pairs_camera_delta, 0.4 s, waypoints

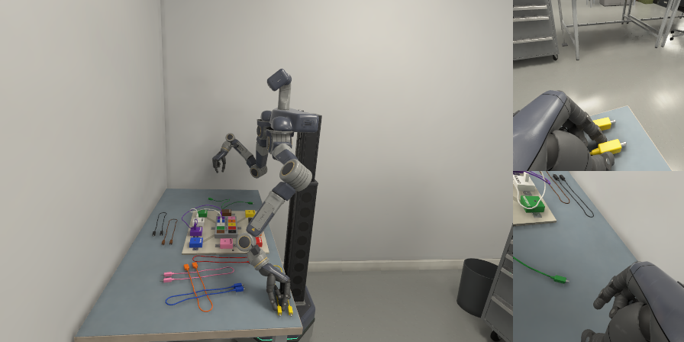R -248 -2 1873, 4 99 16, -76 13 -63, 15, tips 15 26 125, 15 69 126, 6 43 74, -10 40 66, -21 39 59. L 75 445 908, -1 93 -38, -100 -3 -6, 2, tips 16 -33 125, 16 -58 127, 6 -43 74, -10 -41 66, -22 -39 60. Base. Camera 1485, 5 -96 -27

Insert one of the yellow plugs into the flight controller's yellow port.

R: position x=+0 y=+0 z=-1 grip=-1 thumb thumb_x=+0 thumb_y=+0 thumb_z=+0 index index_x=+0 index_y=+0 index_z=+0 middle middle_x=+0 middle_y=+0 middle_z=+0 ring ring_x=+0 ring_y=+0 ring_z=+0 little little_x=+1 little_y=+0 little_z=-1 | L: position x=-4 y=-4 z=+1 rotation rx=+0.4 ry=-0.5 rz=+0.0 grip=-2 thumb thumb_x=+1 thumb_y=-15 thumb_z=-5 index index_x=+3 index_y=+16 index_z=-7 middle middle_x=+1 middle_y=+0 middle_z=-5 ring ring_x=+0 ring_y=+0 ring_z=-4 little little_x=+2 little_y=+0 little_z=-5 | base forward=+0 left=+0 turn_left=+0.0
